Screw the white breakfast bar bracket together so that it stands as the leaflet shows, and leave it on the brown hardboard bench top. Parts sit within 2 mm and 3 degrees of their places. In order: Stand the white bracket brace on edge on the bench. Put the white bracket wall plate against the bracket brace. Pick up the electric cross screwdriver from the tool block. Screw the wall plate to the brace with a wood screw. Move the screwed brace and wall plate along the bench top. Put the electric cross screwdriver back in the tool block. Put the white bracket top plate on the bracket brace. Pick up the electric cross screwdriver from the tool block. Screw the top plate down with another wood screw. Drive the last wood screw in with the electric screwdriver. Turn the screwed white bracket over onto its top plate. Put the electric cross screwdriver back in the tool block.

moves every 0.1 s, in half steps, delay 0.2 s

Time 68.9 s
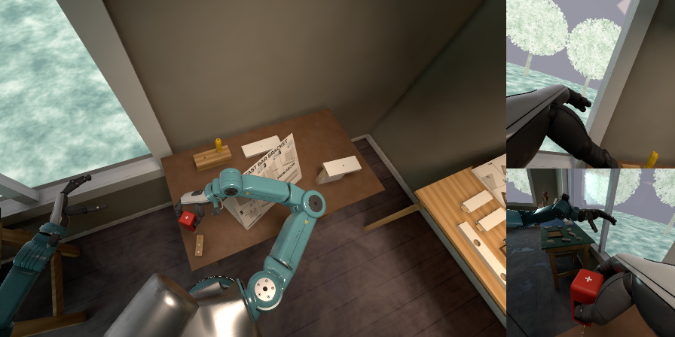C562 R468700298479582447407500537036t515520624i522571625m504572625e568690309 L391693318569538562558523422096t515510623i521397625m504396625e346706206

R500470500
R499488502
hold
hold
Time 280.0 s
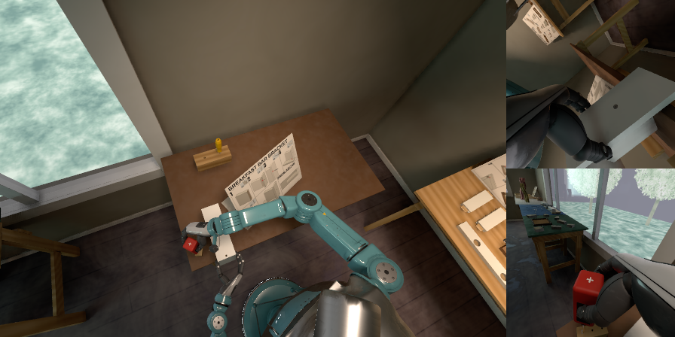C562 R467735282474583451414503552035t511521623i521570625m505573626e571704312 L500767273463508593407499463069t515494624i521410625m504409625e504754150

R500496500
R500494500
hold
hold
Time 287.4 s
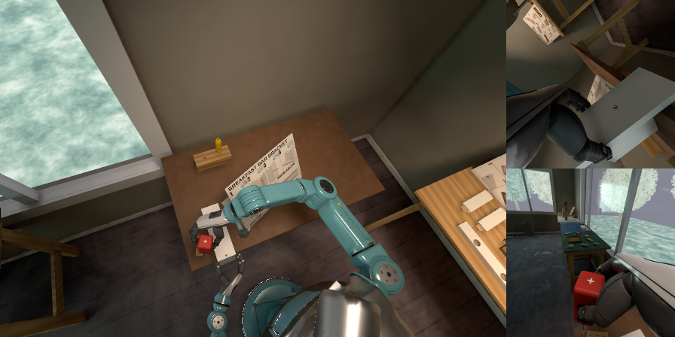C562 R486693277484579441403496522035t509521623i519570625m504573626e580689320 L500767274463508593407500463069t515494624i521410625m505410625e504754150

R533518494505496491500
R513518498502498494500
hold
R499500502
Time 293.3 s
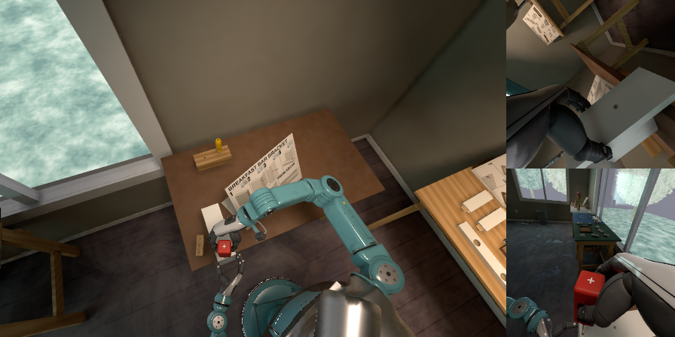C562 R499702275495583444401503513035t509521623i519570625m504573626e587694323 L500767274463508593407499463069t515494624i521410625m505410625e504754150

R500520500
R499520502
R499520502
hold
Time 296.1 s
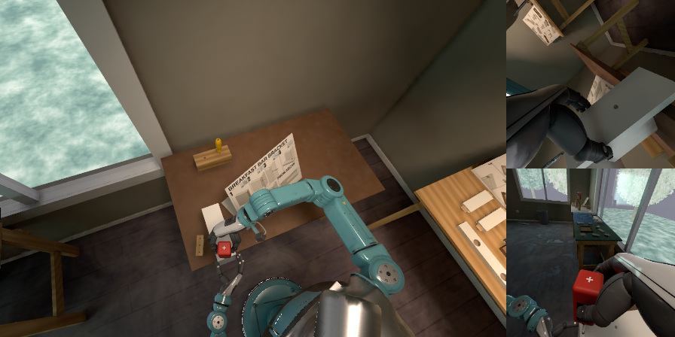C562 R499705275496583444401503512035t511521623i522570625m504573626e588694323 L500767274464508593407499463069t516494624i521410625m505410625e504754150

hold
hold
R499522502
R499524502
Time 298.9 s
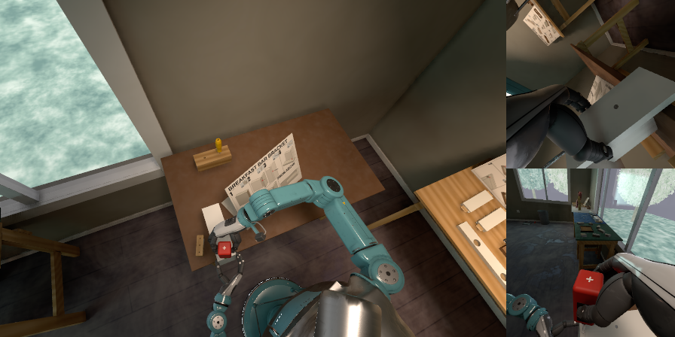C562 R499706275496583444401503511035t511521623i522570625m505573626e588695323 L500767274464508593407499464069t516494624i521410625m505410625e504754151

hold
hold
hold
hold
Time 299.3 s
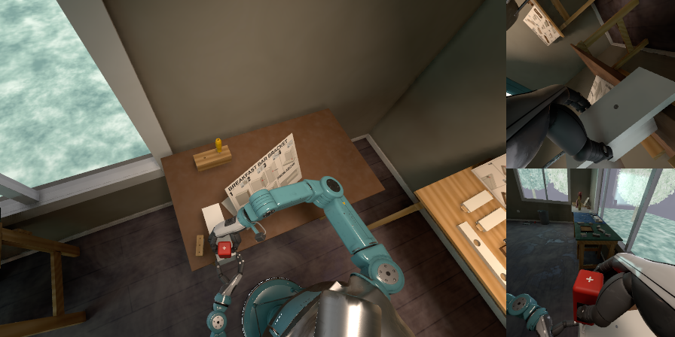C562 R499706275496583444401503511035t511521623i522570625m505573626e588695323 L500767274464508593407499464069t516494624i521410625m505410625e504754151

hold
hold
hold
hold
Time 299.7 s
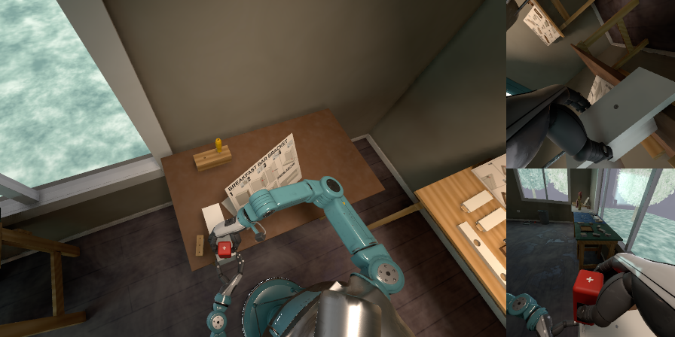C562 R499706275496583444401503511035t511521623i522570625m505573626e588695323 L500767274464508593407499464069t516494624i521411625m505410625e504754151

hold
hold
hold
hold
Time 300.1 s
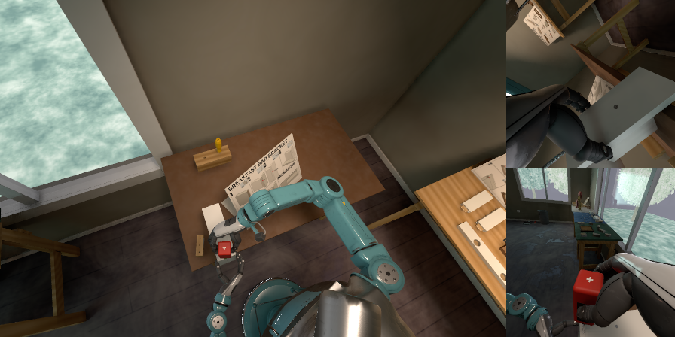C562 R499707275496583444401503511035t511521623i522570625m505573626e588695323 L500767274464508593407499464069t516494624i521411625m505410625e504754151

hold
hold
hold
hold
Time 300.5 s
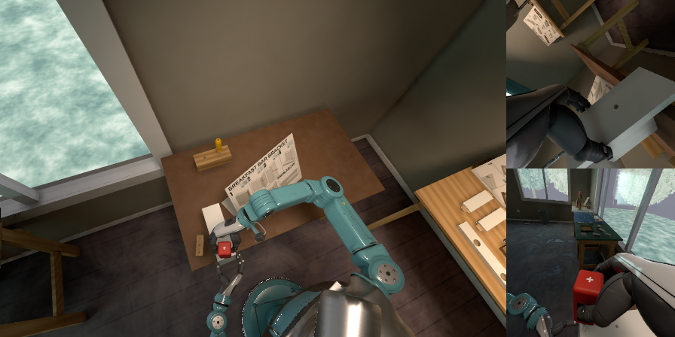C562 R499707275496583444401503511035t511521623i522570625m505573626e588695323 L500767274464508593407499464069t516494624i521411625m505410625e504754151

R499512502
R499504502
R500502500
hold
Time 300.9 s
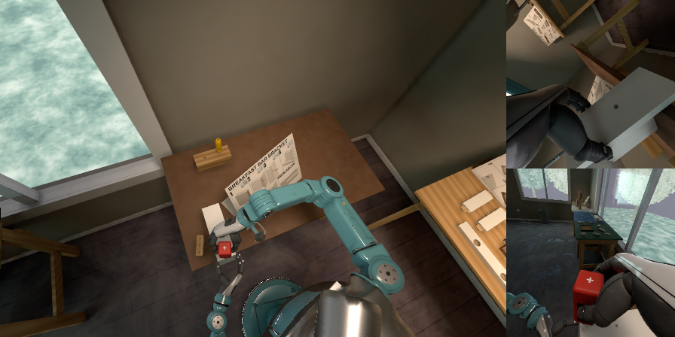C562 R499706275496583444401503512035t510521623i522570625m505573626e588695323 L500767274464508593407499464069t516494624i521410625m505410625e504754151

hold
hold
R499508502
R499512502
R499516502
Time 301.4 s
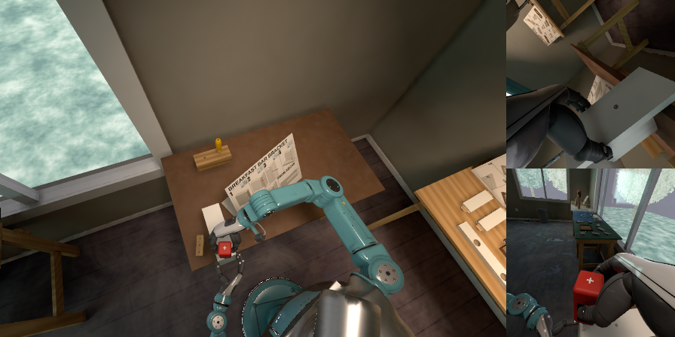C562 R500706275496583444401504512035t510521623i522570625m504573626e588695323 L500767274464508593407499464069t516494624i521410625m505410625e504754150

R499520502
R499524502
R502526501
R499528502
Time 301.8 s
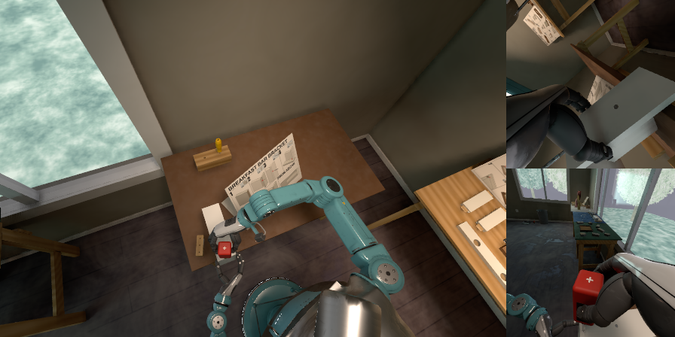C562 R499707275495583444401503512036t511521623i522570625m504573626e588696323 L500767274464508593407499464069t516494624i521410625m505410625e504754150

R499528502
hold
hold
hold
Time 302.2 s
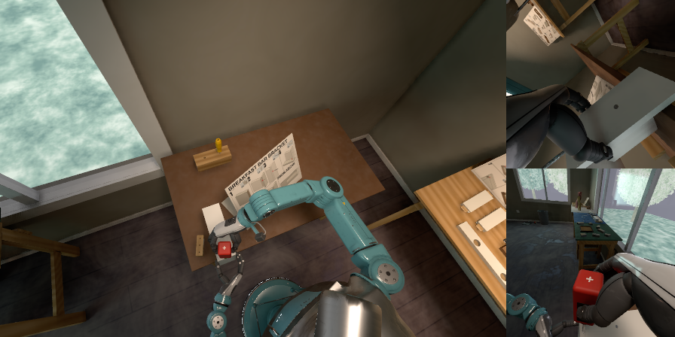C562 R499707275495583444401502512035t511521623i522570625m505573626e589696323 L500767274464508593407499464069t516494624i521411625m505410625e504754151

R499528502
hold
R499530502
hold
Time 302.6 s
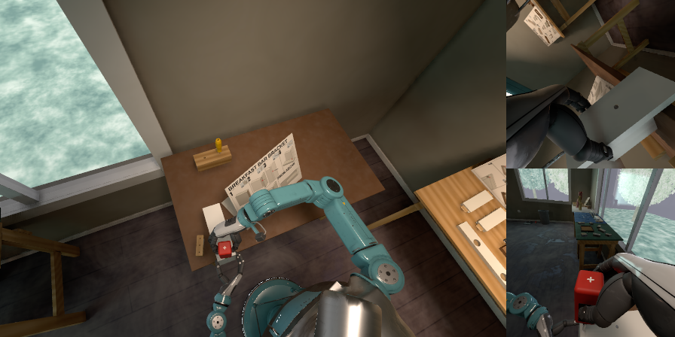C562 R500707275496583444401503511035t508522623i523570625m505574626e588696323 L500767274464508593407499464069t516495625i521411626m505410625e504754151

hold
hold
hold
R497528501
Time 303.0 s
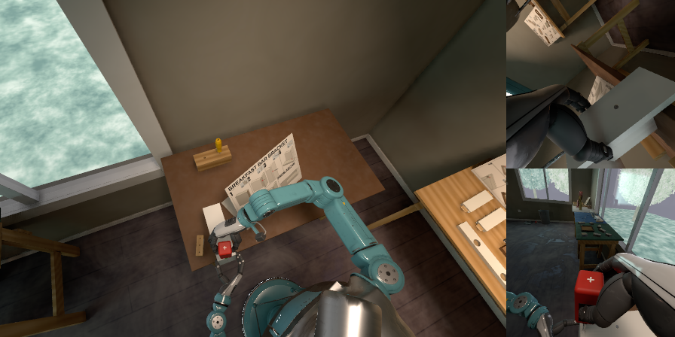C562 R500707275496583444401503511035t508522623i523570625m505574626e588696323 L500767274465508593407499464069t516495625i521411626m505410625e504754151

hold
hold
hold
hold
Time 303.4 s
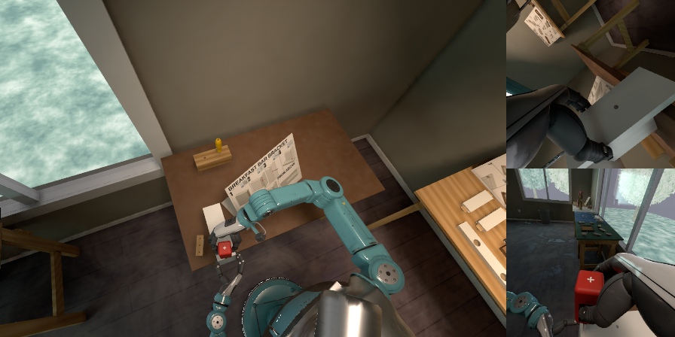C562 R500707275497583444401503511035t508522623i523570625m505574626e588696323 L500767274465508593406499465069t516495625i521411626m505410625e504754151

R499520504
R499514504
R497508501
R500504500
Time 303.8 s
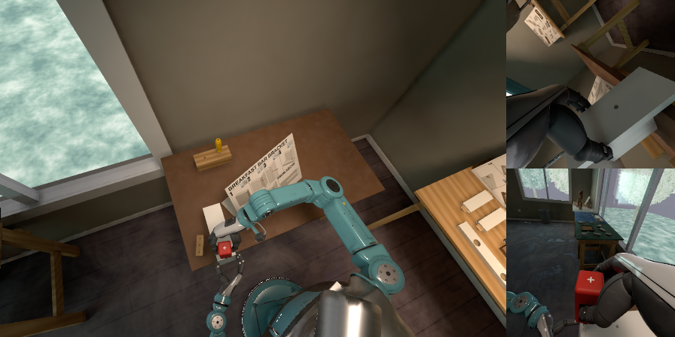C562 R500707275497583444401504511035t508522623i523570625m505574626e588695323 L500767274465508593406499465069t516495625i521411626m505410625e504754151

R500502500
hold
hold
R499492502t509540485i498474490m500483494 Lt501474497i499517499m500509499
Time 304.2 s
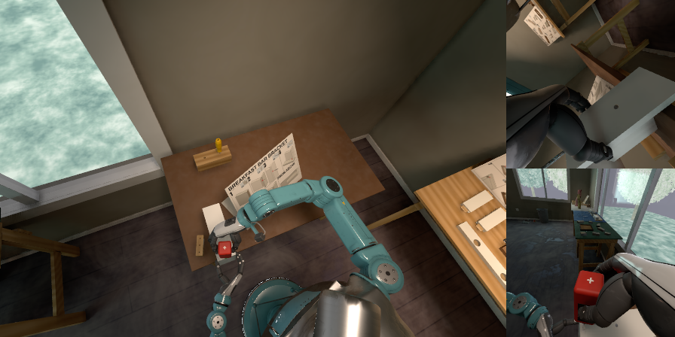C562 R500706275497583444401504512035t509522623i522570625m504574626e588695323 L500767274464508593407499464069t516495625i521411626m505410625e504754150

R499480502t508538487i498475492m500484495 Lt499500500i500501500m500501500
R500470500t507537488i499476492m500485495 Lt500501500i500499500m500499500
R501468498t507536488i500477492m501486495 Lt500501500i500499500m500499500
R500468500t506535489i500478493m501487496 L498502499500498500500t500501500i500498500m500498500
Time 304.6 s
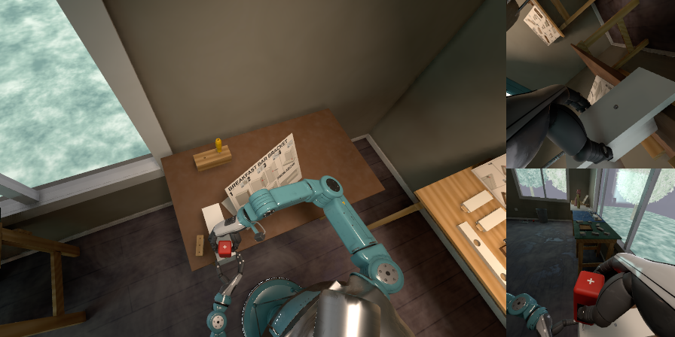C562 R500704275496583444401504513036t510521623i520570625m504573626e588693323 L500767274464508593407500464072t516497624i521410625m505409625e504754150

R500474500t506534489 Lt500502500i500498500m500497500
R500484500 L500500500t500508499i500491500m500491500
Ri498479493 Lt500511499i500489499m500487500
Rt506533490 Li500491499m499489500
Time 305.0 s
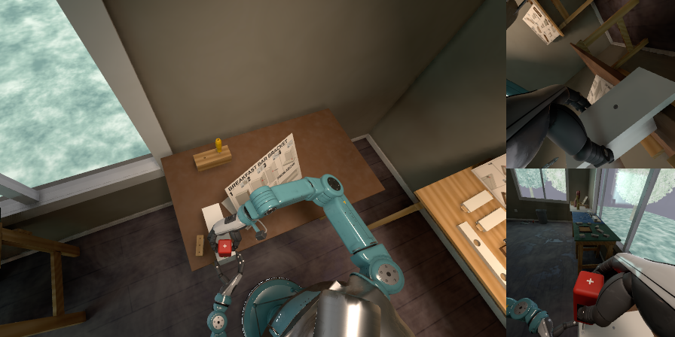C562 R500699275496583444401504513036t509521624i522570625m505573626e587691323 L500767274463508593407500463077t516498624i521407625m505407625e504754150

Lt500505500i500495499m499495500
Lt500501501i500499500m499501500
Li500502501m500503500
Li500503501m500504500
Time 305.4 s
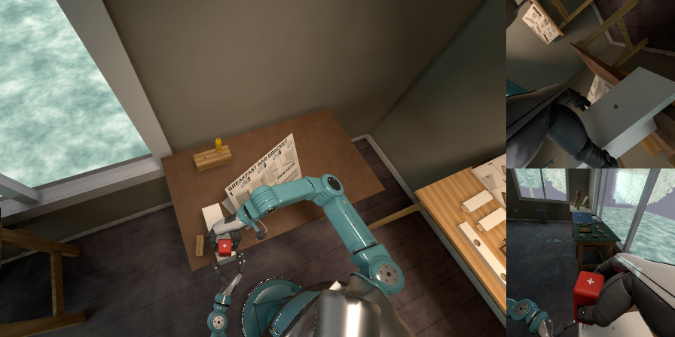C562 R500698275496583444401504513036t509521624i521570625m505573626e587691323 L500767274463508592407500463096t516509623i521395624m504394625e504754150

R506490502 L500504500502500501500t500499500m500502500
R515476507t505533489i500480493m500488496 L500508500508500502500
R539474517 L500510500511500504500
R569486528e564498523 L500510500513500506500
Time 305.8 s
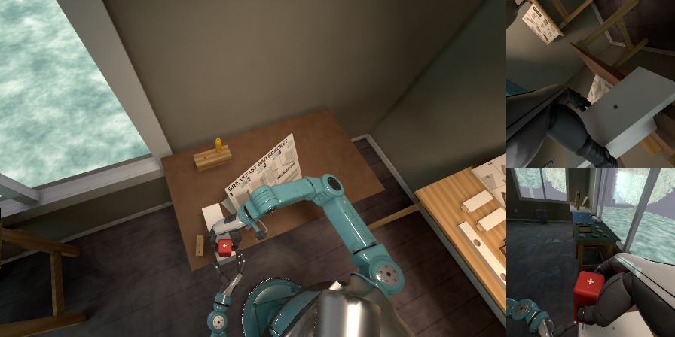C562 R500698275496583444401504513036t509521624i521570625m505573626e587690323 L500767274463508593407499463096t516509624i521398625m504398625e505754150

R587496538e586504525 L500510500513502506500
R592498540 L500510500515502507500
R582500532 L499510502515500507500
R562500524 L499510502513500504500
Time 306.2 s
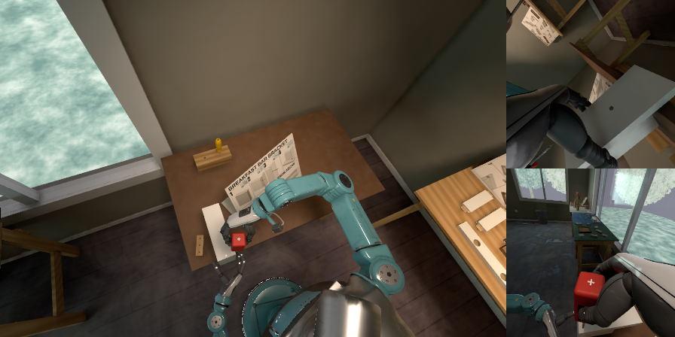C562 R512694280495583444401503513036t507521623i522569625m505573626e598690327 L500769274464498593407500464096t515509624i521398625m504398625e513756152

R539498517 L500510500513500504500
L500510500513500506500e510506514
L500510500513500506500e503506511
L499510502513502506500e501506515
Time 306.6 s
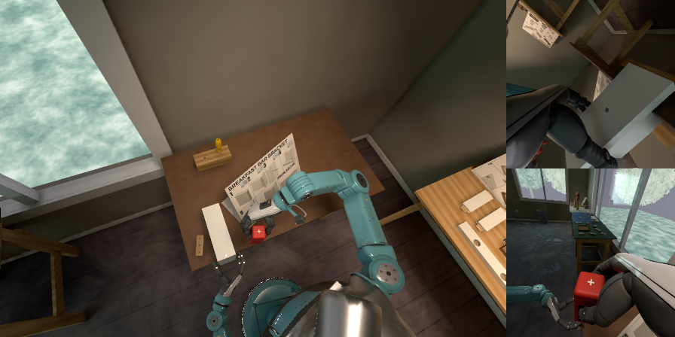C562 R526695285495583444401503513036t507521623i522569625m505573626e612691329 L500771274464487593407500464096t515509624i521398625m504398625e520758156

R500498500 L499510502513502504500e503504518
L500510500513500504500e500502515
L498508499509500505500
R500500500
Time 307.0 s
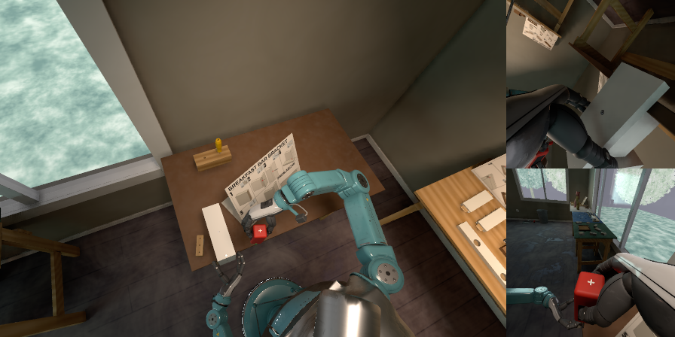C562 R526694286496583444401504513036t507521623i522569625m505573626e612691329 L500773274466475591406500465096t515509624i521398625m504398625e521759160

hold
hold
hold
Le487498494
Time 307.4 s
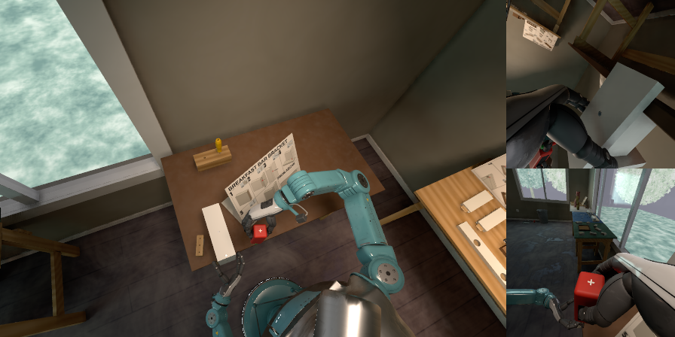C562 R526695286496583444401504513036t507521623i522569625m505573626e612692329 L500773274466472590406499465096t515509624i521398625m504398625e520759161

Le461494485
Le439490481
L501500498e435486481
Le437486488
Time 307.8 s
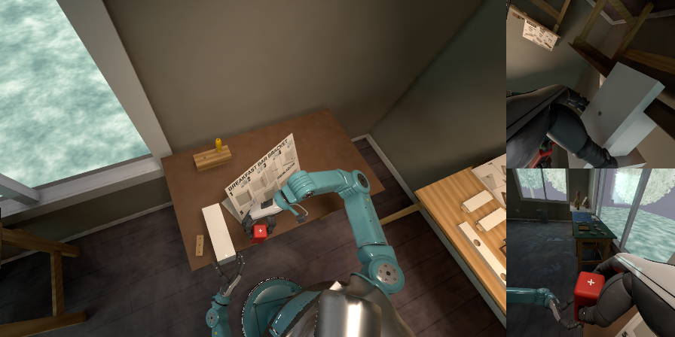C562 R526695286496583444401504513036t507521623i522569625m505573626e612692329 L500773274466472590406499465096t515509624i521398625m504398625e513758158

Le439484493
Le442484498
L500500500e445482501
Le448482505
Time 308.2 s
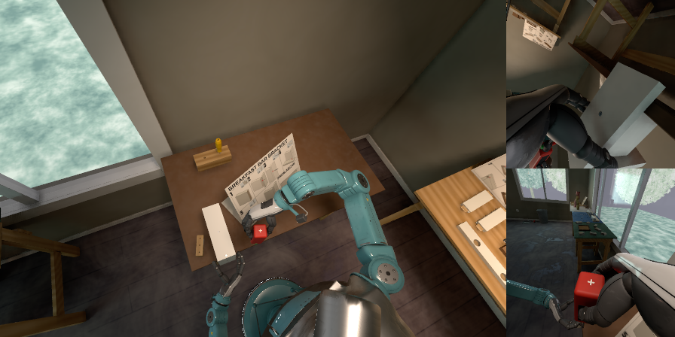C562 R526695286496583444401504513036t507521623i522569625m505573626e612692329 L500773274466473590406499465096t515509624i521398625m504398625e500755156

Le449482507
Le451480510
Le459482510
hold
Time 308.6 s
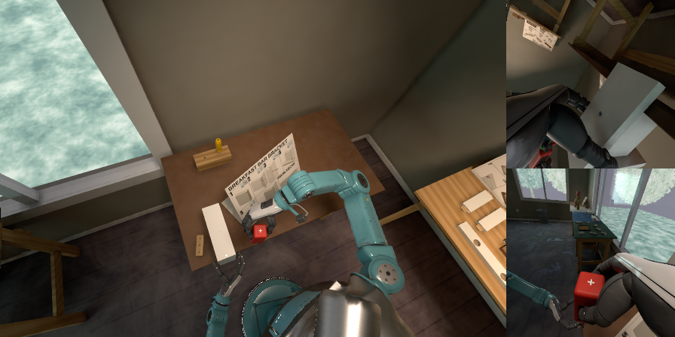C562 R526695286496583444401504513036t507521623i522569625m505573626e612692329 L500773274466473590406499465096t515509624i521398625m504398625e490751158

hold
hold
Lt500494500i500504500m500504500
Lt500493500i500505500m500506500
Lt500494500i500505500
